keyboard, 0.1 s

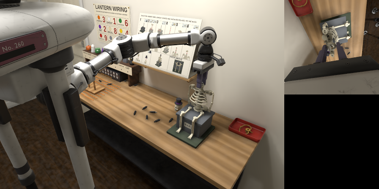R 270 424 832, 1 100 0, -69 0 -72, 31. Base. Camera 1482, -1 50 87, 100 2 0

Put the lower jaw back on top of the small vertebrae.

> z15
